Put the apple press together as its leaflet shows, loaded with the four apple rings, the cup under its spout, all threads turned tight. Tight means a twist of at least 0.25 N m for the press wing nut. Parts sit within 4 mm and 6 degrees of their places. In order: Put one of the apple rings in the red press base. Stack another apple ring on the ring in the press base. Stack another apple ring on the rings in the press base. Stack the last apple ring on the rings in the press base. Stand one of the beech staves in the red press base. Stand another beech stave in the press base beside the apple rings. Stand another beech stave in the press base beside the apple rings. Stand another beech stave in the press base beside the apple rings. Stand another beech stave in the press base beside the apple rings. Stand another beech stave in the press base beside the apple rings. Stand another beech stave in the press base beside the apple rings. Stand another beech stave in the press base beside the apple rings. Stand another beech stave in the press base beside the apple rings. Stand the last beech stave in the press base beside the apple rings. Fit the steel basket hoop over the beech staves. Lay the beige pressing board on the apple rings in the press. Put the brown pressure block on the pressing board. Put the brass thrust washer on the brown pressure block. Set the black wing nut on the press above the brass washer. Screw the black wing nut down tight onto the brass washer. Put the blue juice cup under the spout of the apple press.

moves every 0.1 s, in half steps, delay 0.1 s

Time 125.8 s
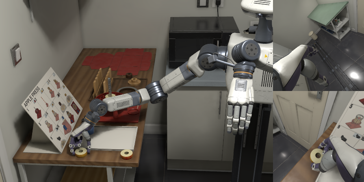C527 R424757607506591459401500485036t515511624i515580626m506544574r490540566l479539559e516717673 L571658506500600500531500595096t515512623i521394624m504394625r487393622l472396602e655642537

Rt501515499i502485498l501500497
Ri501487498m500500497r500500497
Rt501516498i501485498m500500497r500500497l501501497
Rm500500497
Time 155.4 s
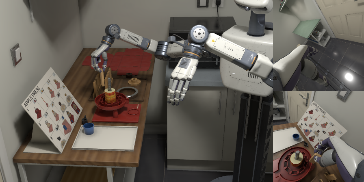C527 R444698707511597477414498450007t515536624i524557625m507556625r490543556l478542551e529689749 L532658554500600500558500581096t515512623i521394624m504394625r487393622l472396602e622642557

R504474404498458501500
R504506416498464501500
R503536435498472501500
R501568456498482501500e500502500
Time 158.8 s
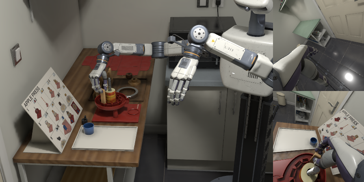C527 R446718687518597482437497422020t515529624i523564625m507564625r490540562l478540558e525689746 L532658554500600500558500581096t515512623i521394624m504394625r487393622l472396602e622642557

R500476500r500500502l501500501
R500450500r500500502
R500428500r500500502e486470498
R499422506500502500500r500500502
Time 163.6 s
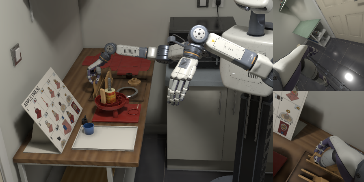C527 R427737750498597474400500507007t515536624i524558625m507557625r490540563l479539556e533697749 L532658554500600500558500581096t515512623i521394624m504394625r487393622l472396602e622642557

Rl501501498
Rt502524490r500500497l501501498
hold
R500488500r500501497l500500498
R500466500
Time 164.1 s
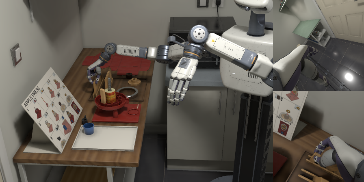C527 R427736750498597474400500507007t516536624i524557625m508557625r491540559l479541553e533697749 L532658554500600500558500581096t515512623i521394624m504394625r487393622l472396602e622642557

R502434493l500500498
R505408484500498500500
R509398463500494500500r499501499l500501499e498470514
R514406439500490500500e501476512
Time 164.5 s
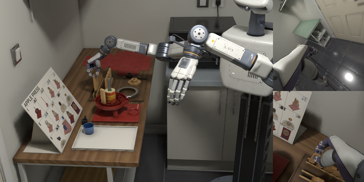C527 R428720747498597474400499506007t516536624i524557625m508557625r490541557l479541552e533692751 L532658554500600500558500581096t515512623i521394624m504394625r487393622l472396602e622642557

R520428414500488500500
R525454398500486500500r500501499l500501499
R527478388498484501500
R529494384498482501500
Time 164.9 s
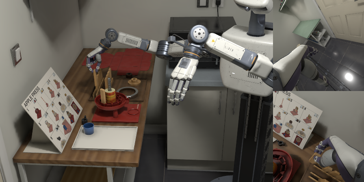C527 R432710728500597474400499496007t516536624i524557625m508557625r490542556l478542551e534692752 L532658554500600500558500581096t515512623i521394624m504394625r487393622l472396602e622642557

R529502384498482501500e504506499
R530504381498482501500
R527506388498484501500
R523504402498486501500
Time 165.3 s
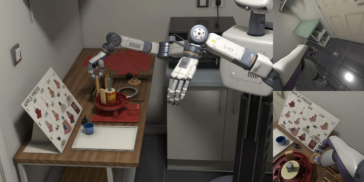C527 R438710706501597474401497485007t516536624i524557625m508557625r490542556l478542551e533693751 L532658554500600500558500581096t515512623i521394624m504394625r487393622l472396602e622642557

R517506427498490501500
R512510453498492501500
R506512478
hold
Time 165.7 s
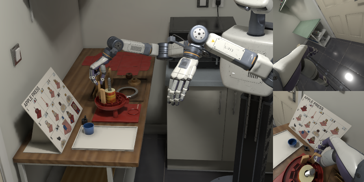C527 R441712695502597474402497480007t516536624i524557625m508557625r490542556l478542551e532693750 L532658554500600500558500581096t515512623i521394624m504394625r487393622l472396602e622642557

hold
hold
R503504500501496502500
R504508499503494500500
R504510499503494500500
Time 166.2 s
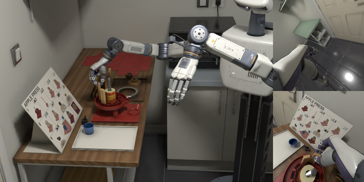C527 R441713695502597474403496478007t516536624i524557625m508557625r490542556l478542551e533694750 L532658554500600500558500581096t515512623i521394624m504394625r487393622l472396602e622642557

R500510500
R500514500
R500518500
R500522500
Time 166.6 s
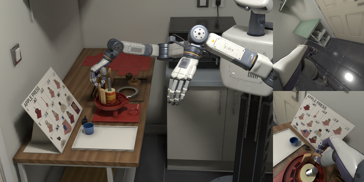C527 R441715695503597475403497476007t516536624i524557625m508557625r490542556l478542551e533694750 L532658554500600500558500581096t515512623i521394624m504394625r487393622l472396602e622642557

R500522500e505502504
R500514500e504498505
R500506500
hold
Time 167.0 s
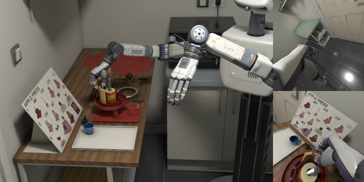C527 R441719695503597475403497476007t516536624i524557625m508557625r490542556l478542551e534694751 L532658554500600500558500581096t515512623i521394624m504394625r487393622l472396602e622642557

hold
Rt501512496i499495498m498493497
Rt500499500i500499500m500499500
Rt500498500i500502500m500502500
Rt500496500i500504500m501504500
Rt500496500i500506500m500508500r500499502l500499501
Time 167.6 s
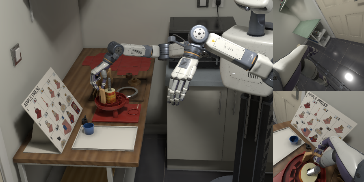C527 R441719694503597475403496476011t516533624i524559625m508558626r490542556l478542551e534694751 L532658554500600500558500581096t515512623i521394624m504394625r487393622l472396602e622642557

Rt500496500i500505500r500497503l501497503
Rt500498500i500502500m499503500r500498506l500499504
Rl501498504
Rr500500503l500499506
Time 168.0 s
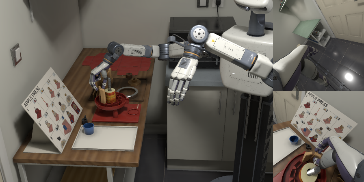C527 R441719694503597475403497476020t515529624i524564625m507565626r490540560l478540554e534694751 L532658554500600500558500581096t515512623i521394624m504394625r487393622l472396602e622642557

Rr500500502
R500492500r500500502
R500474500r500500502
R500460503t500499500i500502500m499502500r500500502
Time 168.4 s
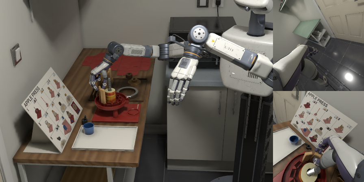C527 R441718695503597475403497476020t515529624i524563625m507564625r490540563l478539559e533694751 L532658554500600500558500581096t515512623i521394624m504394625r487393622l472396602e622642557

R500458507r500500502
R501470527500504500500
R503492556499508498500
R503514586499514498500
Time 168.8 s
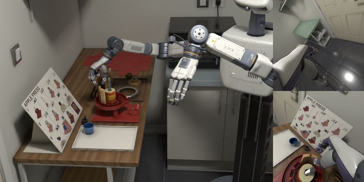C527 R441711698502597475403496478023t515528624i524565625m506566625r490540565l478539559e534694751 L532658554500600500558500581096t515512623i521394624m504394625r487393622l472396602e622642557

R504524603499516498500e538520516
R504528613500516497500
R504528616500516497500
R504530616500518497500
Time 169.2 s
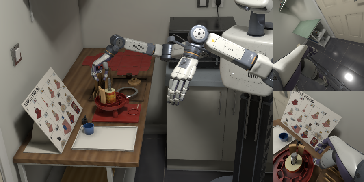C527 R442715718501597474401498488023t515528624i524565625m506566625r490540566l478539559e541698754 L532658554500600500558500581096t515512623i521394624m504394625r487393622l472396602e622642557

R504530613502518499500
R502530614502518499500
R505528615500516500500e521502511
R503526609499516498500
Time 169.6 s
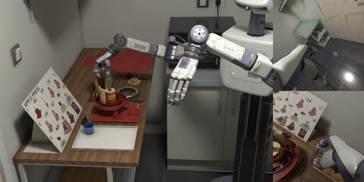C527 R443721740499597474400499500023t515528624i524565625m506566625r490540566l478539559e546700756 L532658554500600500558500581096t515512623i521394624m504394625r487393622l472396602e622642557

R503524596500514497500
R502522574502512499500
R502518549502508499500
R502512526
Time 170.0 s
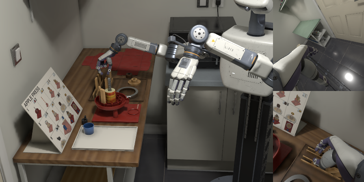C527 R443726758498596474400500508023t515528624i524565625m506566625r490540566l478539559e547699757 L532658554500600500558500581096t515512623i521394624m504394625r487393622l472396602e622642557

R500504510
hold
hold
hold
R500514500
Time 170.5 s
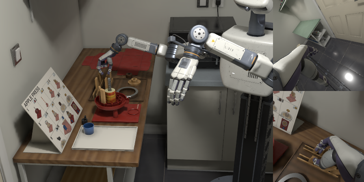C527 R443727760498597474400500509023t515528624i524565625m506566625r490540566l478539559e547699757 L532658554500600500558500581096t515512623i521394624m504394625r487393622l472396602e622642557

R498526501
R498540501
R497542500
R500536500
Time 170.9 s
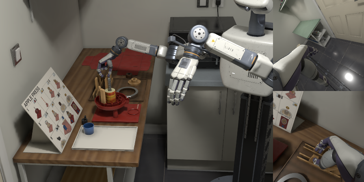C527 R443733760498597474400501509023t515528624i524565625m506566625r490540566l478539559e547701755 L532658554500600500558500581096t515512623i521394624m504394625r487393622l472396602e622642557

R500526500
hold
hold
R500500500
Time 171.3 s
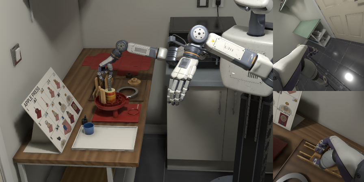C527 R443736760498597474400500509023t515528624i524565625m506566625r490540566l478539559e547703755 L532658554500600500558500581096t515512623i521394624m504394625r487393622l472396602e622642557

Rt500505500i500496500m500495500
hold
Ri500496500m500495500
Rt500504500i500495500m500495500
Rt499504500m500495500
